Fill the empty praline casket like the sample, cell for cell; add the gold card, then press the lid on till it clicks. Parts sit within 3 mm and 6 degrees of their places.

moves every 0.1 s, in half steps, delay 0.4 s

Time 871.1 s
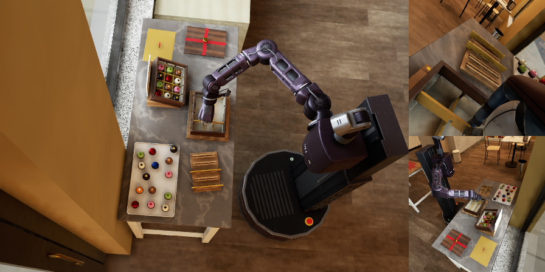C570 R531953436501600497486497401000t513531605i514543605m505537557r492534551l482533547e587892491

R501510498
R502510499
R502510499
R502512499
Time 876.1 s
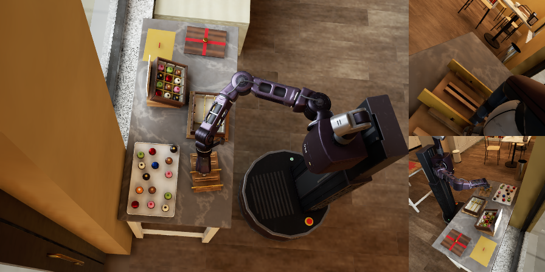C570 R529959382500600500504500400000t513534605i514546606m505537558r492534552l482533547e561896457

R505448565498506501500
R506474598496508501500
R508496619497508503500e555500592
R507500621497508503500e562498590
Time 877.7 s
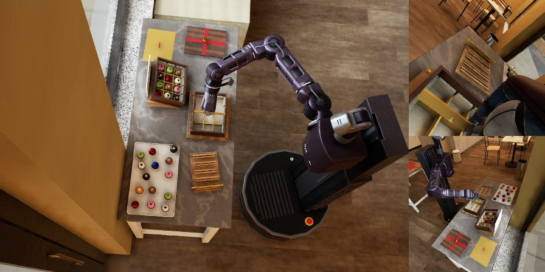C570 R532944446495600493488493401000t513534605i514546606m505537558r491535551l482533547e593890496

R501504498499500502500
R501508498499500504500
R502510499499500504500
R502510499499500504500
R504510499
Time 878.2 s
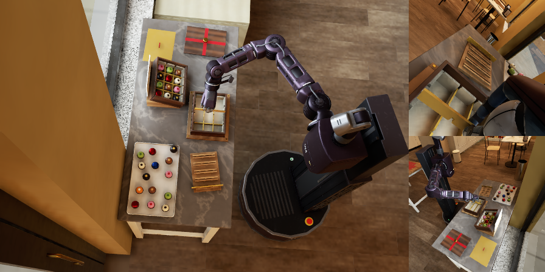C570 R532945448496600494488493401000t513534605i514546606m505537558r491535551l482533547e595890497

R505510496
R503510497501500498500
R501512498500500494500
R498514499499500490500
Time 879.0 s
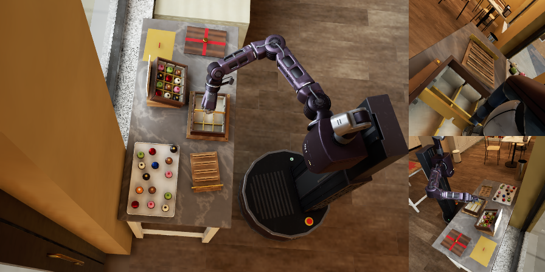C570 R532949448494600493488492401000t513534605i514546606m505537558r491535551l482533547e595891497

hold
hold
R501500498499500498500
hold
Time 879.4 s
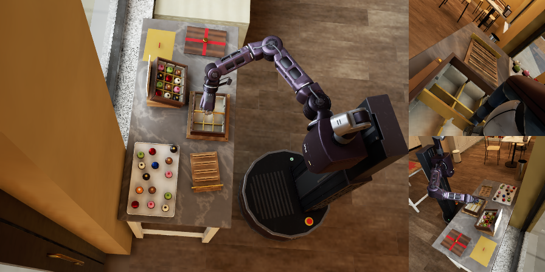C570 R532951448499600492488492401000t513534605i514546606m505537558r491535551l482533547e592891495

R502504499
R500508500
R500512500
R501512498
R501512498
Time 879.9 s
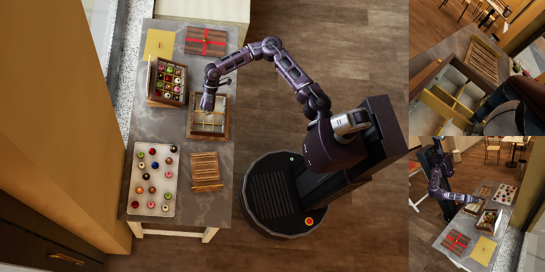C570 R532951448500600492488492401000t513534605i514546606m505537558r491535551l482533547e592891495

R501512498
R502512499
R502512499
R502512499
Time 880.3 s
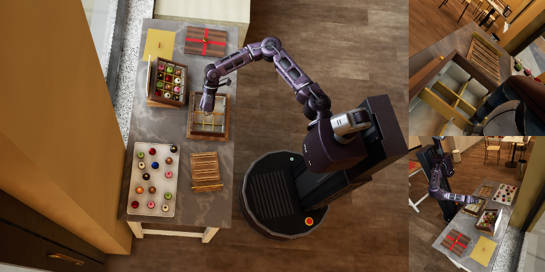C570 R532954448500600492488492401000t513534605i514546606m505537558r491535551l482533547e592892495

R501512498
R501512498
R501510498
R501508498
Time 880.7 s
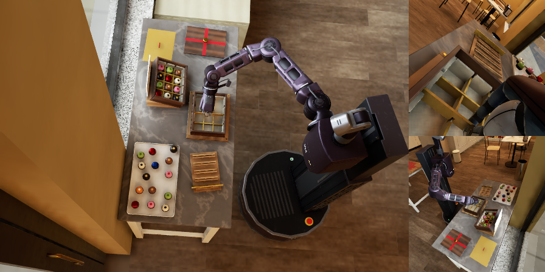C570 R532956448500600492488492401000t513534605i514546606m505537558r491535551l482533547e591892495

hold
hold
R502500499
hold
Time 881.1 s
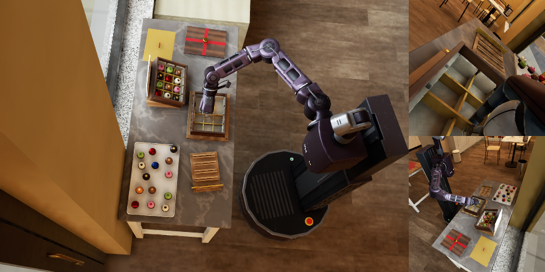C570 R532959448500600492488492401000t513534605i514546606m505537558r491535551l482533547e591893494

Rt501504499i500496499
R499496498t500501500i500498500
Rt500499500i500501500
R501494498t500497500i500503500
R502492499t500495500i499508501
R502470499t500493499i499510499m500500502r500500502l500500501
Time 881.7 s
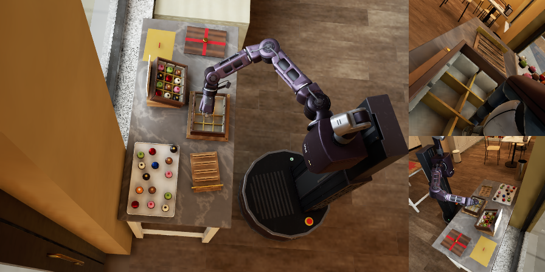C570 R532959448500600492488492401000t513534605i514546606m505537558r491535551l482533547e591894494

R501446496t500495500i499510499m500500503r500499502
R501430477502498499500i500503498m500500504r500499503l501499502
R500432452m500500502r500500502l500500501
R499454421502496499500m500500502r500500502l500500501
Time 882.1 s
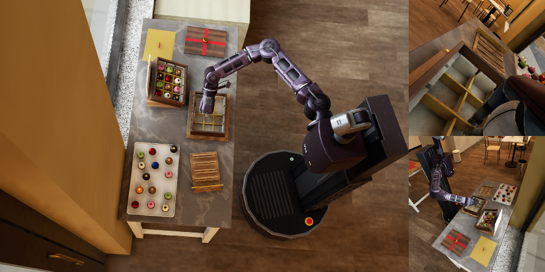C570 R532958448500600492488492401000t513531605i514546606m505537558r491535551l482533547e591893494

R500482396502494499500i500499500l500500501
R500498381504492499500e446494460
R499500377504492501500l501500501e441494451
R499498379502494501500e440492445
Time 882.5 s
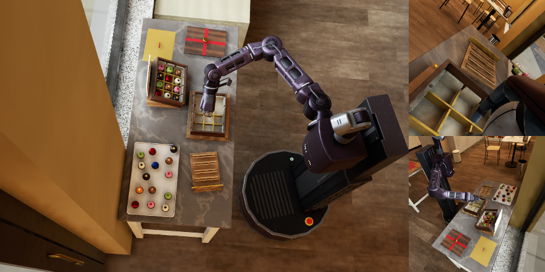C570 R532947444500600493488493401007t513526605i513554605m506536561r491534554l482533549e591890495

R501500379502494501500e439496437
R501500379502494501500e439494430
R503500378502494501500e442494424
R501498379502494499500e444494417
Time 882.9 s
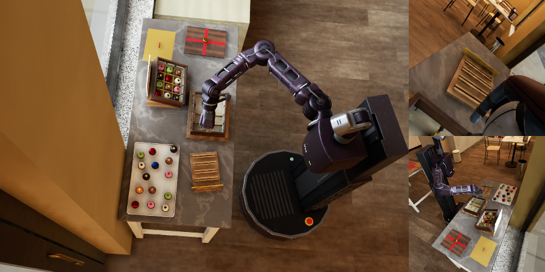C570 R531945423501600495493495400007t513526605i513553605m506536562r491534555l482533550e582889487

R501498379502492501500e448494409
R501498379502492501500e452496404
R500500383502494501500e461498403
R500510396502496501500e468504407
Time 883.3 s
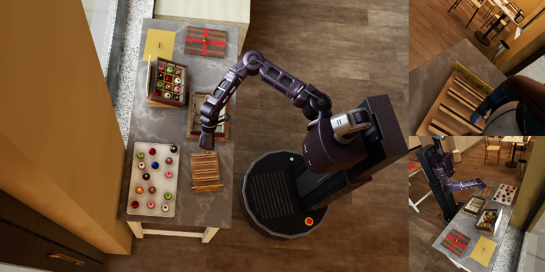C570 R531945400501600497497497400006t513526605i513553605m506536562r491534555l482533550e570888474

R501524414502496501500
R503538447
R501542477
R503532497
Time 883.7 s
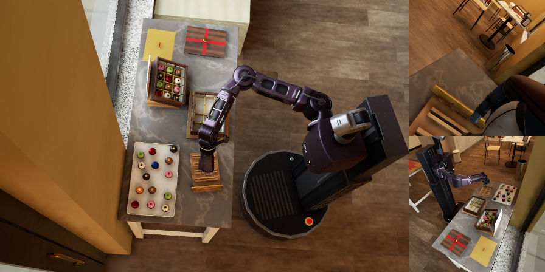C570 R531945376501600499502499400006t513526605i513553605m506536562r491534555l482533550e560887455

R502514499
hold
hold
hold
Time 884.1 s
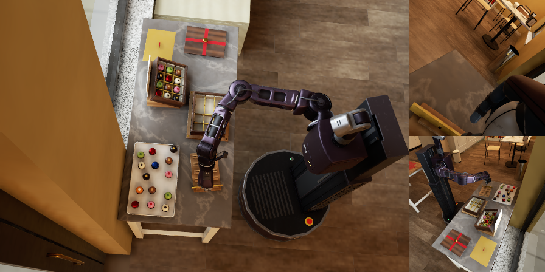C570 R530951364501600501504501400006t513526605i513553605m506536562r491534555l482533550e557891444

R504512499
R504524499t500506500i500496500
R504530499
R502524499t500506499i500495500
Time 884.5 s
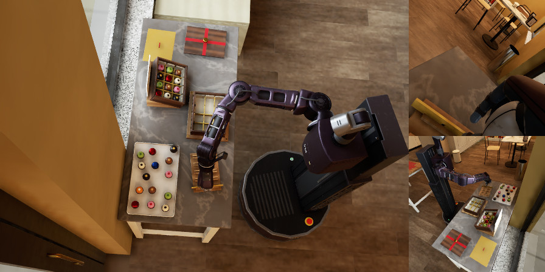C570 R530953364500600501504501400006t513526605i513553605m506536562r491534555l482533550e557892444

R502514499t500506499i501495500
Rt500505500i501495500
Ri501495500
R501500498t500501499i500497499
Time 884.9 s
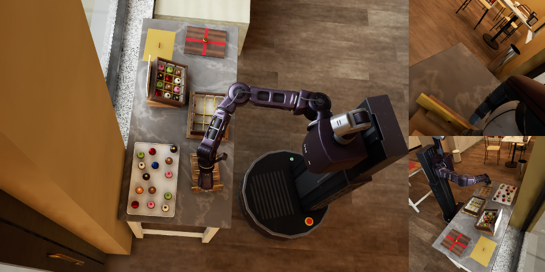C570 R531958365501600501504501400000t513530605i513550605m506536562r491534555l482533550e557894443

Rt500503498i500495498m500500498r500500498l500500499
Rt500505498m500500497l500500498
R502500499t500507498i501493498r500500497
Rm500500497l500500498
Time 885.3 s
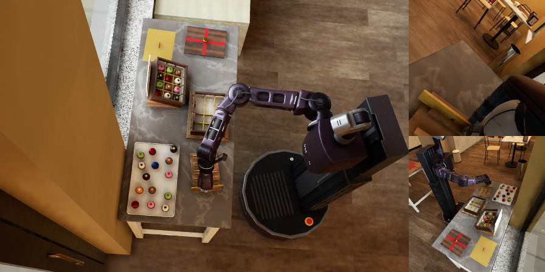C570 R531959365500600500504500400000t513534605i514546606m506536562r491534555l482533550e557895443

hold
hold
R502474499t501506499m500500499r500501499l500501499
R502446499e498462507
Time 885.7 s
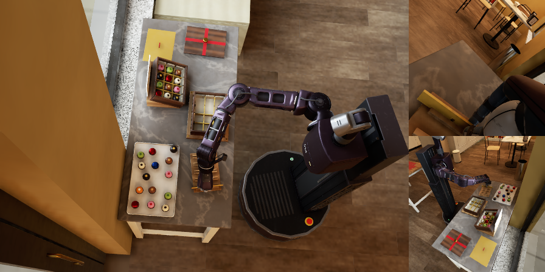C570 R531959364500600500504500400000t512534604i514546606m506537560r491534553l482533548e557895443

R500422508e499448517
R502422522
R503442558498502501500
R504472589498504501500
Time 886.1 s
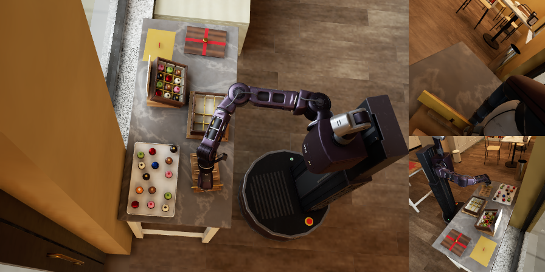C570 R531956365500600501504500400000t512534605i514545606m506537558r492534552l482533547e557895443

R504492610498506501500e533498597
R505498613498506501500e541498596
R504498611498504501500e547504593
R504500611498504501500e551510587
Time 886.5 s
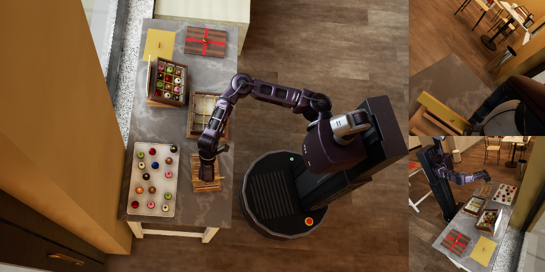C570 R531944372500600500503500400000t513534605i514546606m506537557r492535551l482534546e558886449

R504498611498504501500e553508580
R503500614498506501500e558504576
R505500613498506501500
R504500611498506501500
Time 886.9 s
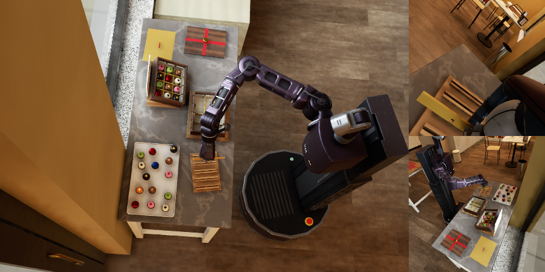C570 R531943394499600498499498400000t513534605i514546606m506537557r492535551l482534546e566886468

R504500611499504502500
R502498610499504502500
R502498612498504501500
R502500610498506501500
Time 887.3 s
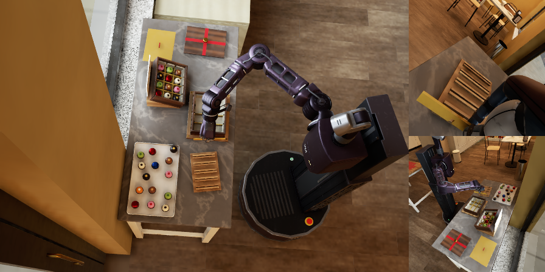C570 R532943417498600496495496400000t513534605i514546606m506537557r492535551l482534546e577888483

R503500608
R503500599500504500500
R504504576500504500500
R502510549
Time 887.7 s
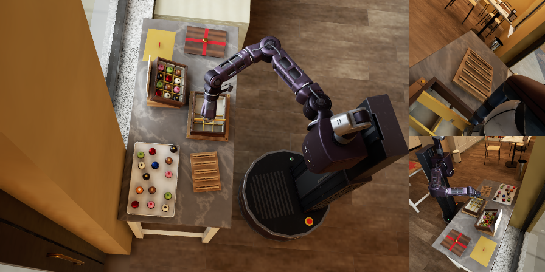C570 R532943439497600494493494400000t513534605i514546606m506537557r492535551l482534546e589889493

R501508523
R500502506
hold
hold
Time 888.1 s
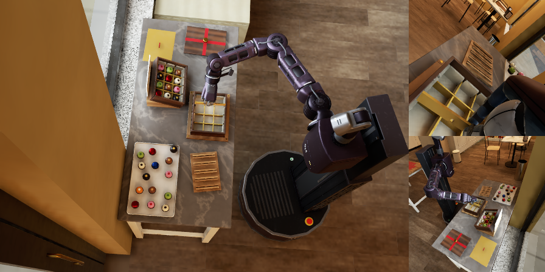C570 R533944457496600493489493401000t513534605i514546606m506537557r492535551l482534546e597890498

hold
hold
R501500496
Rt502507497i501494498
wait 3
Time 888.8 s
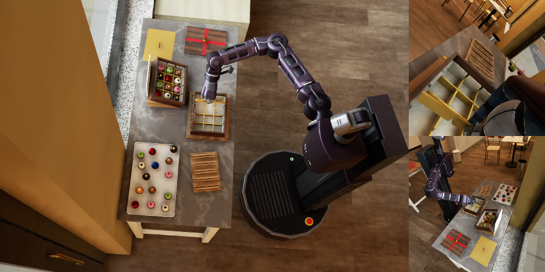C570 R533945459496600494489493401000t513534605i514546606m506537557r492535551l482534546e597890498

hold
R500502500498498501500
R501506502497496503500
R501510502
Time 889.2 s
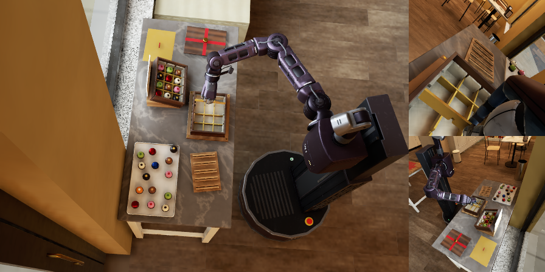C570 R532945459496600494489493401000t513534604i514546606m506537557r492535551l482534546e597890498

R502512501
R504510499
R506508498
R503508497501500498500e496496499
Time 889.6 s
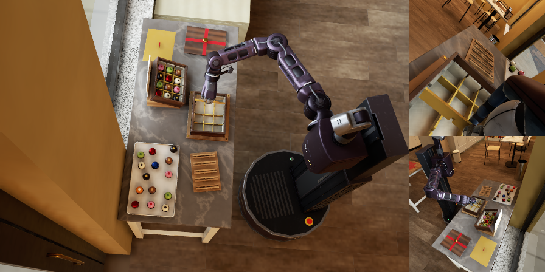C570 R532945459495600492491492401000t513534604i514546606m506537557r492535551l482534546e597890498

R501512498500500494500e488498493
R498514499500500492500e483500491
R498516499499500490500
R498510499
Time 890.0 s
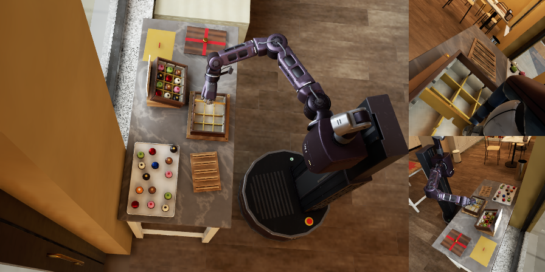C570 R533948459495600492491492401000t513534604i514546606m506537557r492535551l482534546e597891498

hold
hold
hold
R501500498t500506498
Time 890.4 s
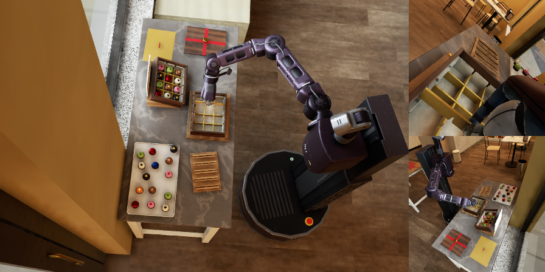C570 R533950459500600492491492401000t513534604i514546606m506537557r492535551l482534546e594891497

R501502498500498500500
R501504498
R501506498
R502510499
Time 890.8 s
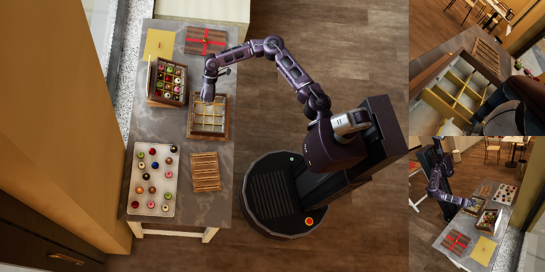C570 R532951459501600492491492401000t513534604i514546606m506537557r492535551l482534546e594891496

R502512499502500499500
R500512500
R501512498
R501512498
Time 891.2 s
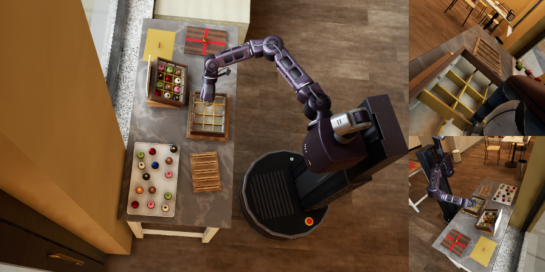C570 R533952459501600492492492401000t513534604i514546606m506537557r492535551l482534546e593891496

R501512498
R500512500
R502512499
R501512498
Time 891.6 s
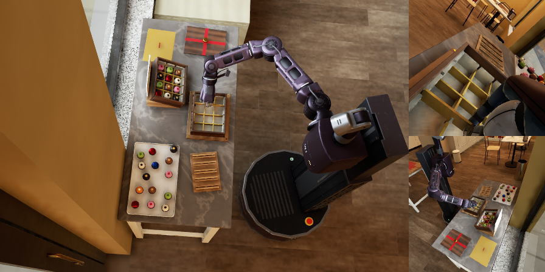C570 R533955459501600492492492401000t513534604i514546606m506537557r492535551l482534546e593892496

R501510498
R499510498
hold
R501504498
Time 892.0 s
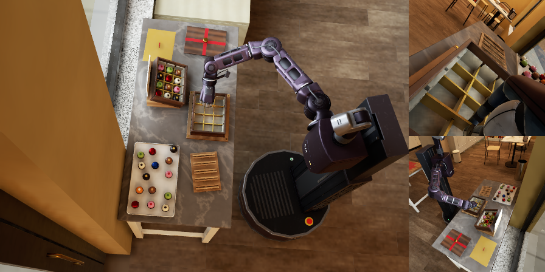C570 R533957459501600492492492401000t513534604i514546606m506537557r492535551l482534546e592893495

hold
hold
hold
R502496499t500503499i500496499
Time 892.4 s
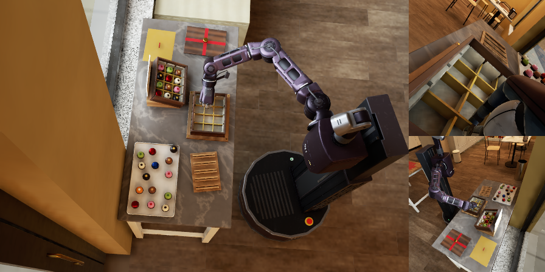C570 R532959459501600492492492401000t513534604i514546606m506537557r492535551l482534546e592894495

Rt500501500i500499500
R501494498t500498500i500502500
R501492498t500496500i500504500
R501474498t500493500i499507499m500500501r500500501l500500501
R502454499t500493500m500500502r500500502l500499502
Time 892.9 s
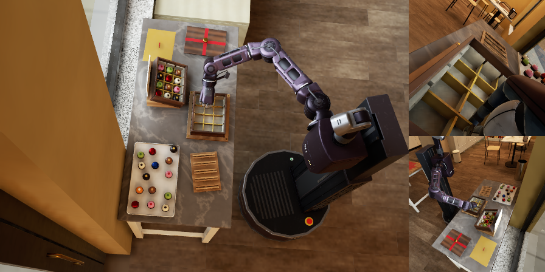C570 R533959459501600492492493401000t513534604i513546606m506537557r492535551l482534546e592894495

R500436500t500496500i499504500r500499502l501499502
R502432499t500498500i500501500m500500502r500499502l501499502
R501440498m500500502r500500502
R501454498r500500502l500500501
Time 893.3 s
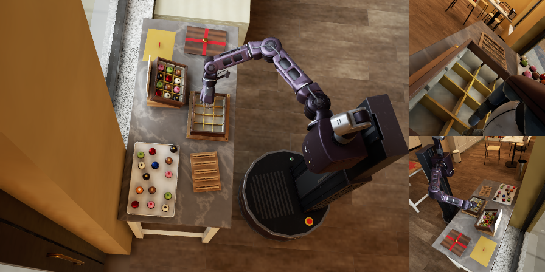C570 R532956459501600492492492401002t513529605i513551606m506537558r492534552l482534547e592893495

R499474498m500500502l500500501
hold
hold
hold
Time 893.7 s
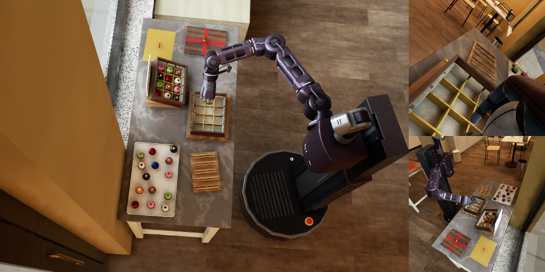C570 R533944459501600492491493401006t513526605i513553605m506537560r492534554l482533549e595890497

hold
B507504500
B519510500
R498500494 B533517500
B544523500
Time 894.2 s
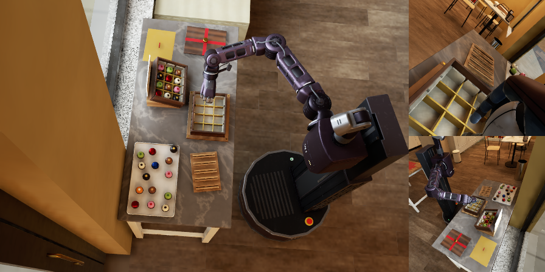C570 R532942459501600492492492401006t513526605i513553605m506537562r492534555l482533550e595889497

B551527500
B554529500
B552528500
B544523500
